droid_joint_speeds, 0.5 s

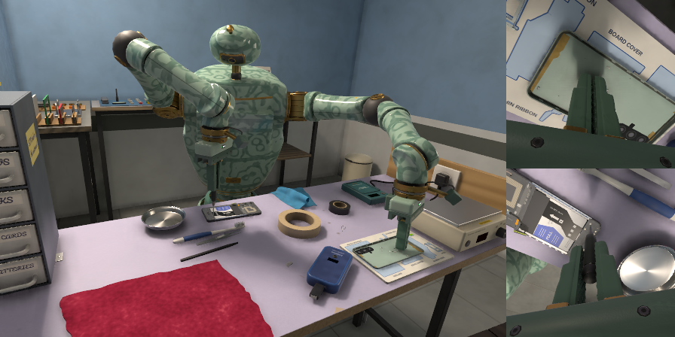R joints 146 12 -127 95 -75 76 158, 548 -61 105, 1 -1 -100, 89 -46 1, 11. L joints 121 40 -119 59 -98 84 34, 694 386 24, 11 2 -99, 69 -73 6, 2. Torso joints 140. Base. Camera 1282 -34 419, -94 9 -34, 8 100 5

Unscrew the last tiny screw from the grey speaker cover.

[0.00, 0.00, 0.00, 0.00, 0.00, 0.00, 0.00, 1.00, 0.00, 0.00, 0.00, -0.01, 0.00, 0.00, 0.00, 0.89, 0.000, 0.000, 0.000, 0.000]
